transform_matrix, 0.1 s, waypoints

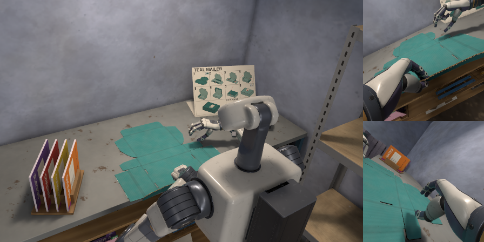R 664 -275 914, 27 63 -73, 29 67 68, 49, tips 15 15 125, 24 78 125, 6 79 125, -10 41 66, -22 39 59. L 438 -77 867, 14 -32 -94, -98 6 -17, 0, tips 15 -40 124, 25 -52 125, 8 -54 124, -10 -41 65, -21 -39 58. Base. Camera -474 625 1923, 69 -49 -54, -53 -84 8
right matrix: -0.917 0.290 0.275 0.664 0.400 0.669 0.627 -0.275 -0.001 0.685 -0.729 0.914; gripper: 0.049; thumb: 0.015 0.015 0.125; index: 0.024 0.078 0.125; middle: 0.006 0.079 0.125; ring: -0.010 0.041 0.066; little: -0.022 0.039 0.059
left matrix: -0.107 -0.984 0.142 0.438 -0.946 0.057 -0.319 -0.077 0.306 -0.168 -0.937 0.867; gripper: 0.000; thumb: 0.015 -0.040 0.124; index: 0.025 -0.052 0.125; middle: 0.008 -0.054 0.124; ring: -0.010 -0.041 0.065; little: -0.021 -0.039 0.058
base: 0.000 0.000 0.000

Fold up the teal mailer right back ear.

right matrix: -0.915 0.291 0.278 0.664 0.403 0.669 0.625 -0.275 -0.004 0.684 -0.729 0.886; ring: -0.010 0.040 0.067; little: -0.021 0.039 0.059
left matrix: -0.114 -0.985 0.130 0.412 -0.945 0.067 -0.320 -0.044 0.306 -0.159 -0.939 0.867; thumb: 0.021 -0.082 0.099; index: 0.019 -0.034 0.115; middle: 0.005 -0.037 0.114; ring: -0.010 -0.041 0.062; little: -0.020 -0.039 0.055
